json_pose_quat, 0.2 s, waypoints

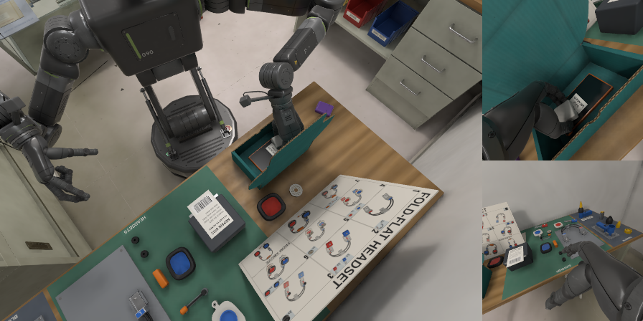R 420 -292 988, 30 64 -71, 91 -42 0, 96, tips 15 -12 123, 24 105 124, 6 106 125, -10 40 66, -22 39 60. L 494 234 836, 0 0 -100, -100 0 0, 35, tips 15 -19 124, 24 -69 125, 6 -69 126, -10 -42 56, -22 -42 51. Base. Camera 759 -18 1581, -33 13 -94, 42 91 -2
{"right": {"position": [0.420, -0.292, 0.988], "rotation": [0.206, -0.779, -0.497, -0.323], "gripper": 0.096, "thumb": [0.015, -0.012, 0.123], "index": [0.024, 0.105, 0.124], "middle": [0.006, 0.106, 0.125], "ring": [-0.010, 0.040, 0.066], "little": [-0.022, 0.039, 0.060]}, "left": {"position": [0.494, 0.234, 0.836], "rotation": [0.001, -0.708, 0.706, 0.002], "gripper": 0.035, "thumb": [0.015, -0.019, 0.124], "index": [0.024, -0.069, 0.125], "middle": [0.006, -0.069, 0.126], "ring": [-0.010, -0.042, 0.056], "little": [-0.022, -0.042, 0.051]}, "base": [0.000, 0.000, 0.000]}

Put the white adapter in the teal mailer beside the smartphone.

{"right": {"index": [0.023, 0.106, 0.124], "little": [-0.021, 0.038, 0.060]}, "left": {"position": [0.494, 0.233, 0.833], "gripper": 0.033, "ring": [-0.011, -0.041, 0.057], "little": [-0.021, -0.041, 0.052]}}
